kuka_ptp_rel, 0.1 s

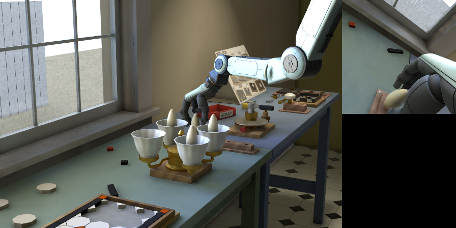R joints 59 19 70 11 -54 -18, 438 -506 885, 0 0 -100, 71 -70 -1, 43, tips 19 25 149, 30 87 150, 8 87 150, -13 48 80. Torso joints 819. Base. Camera 712 1388 1377, -9 -97 -23, -100 10 0

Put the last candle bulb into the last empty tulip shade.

GRIP(26.6)
SET_thumb({thumb_x 0.1, thumb_y 2.7, thumb_z 0.0})
SET_index({index_x 0.0, index_y -2.8, index_z 0.0})
SET_middle({middle_x 0.0, middle_y -2.8, middle_z 0.0})
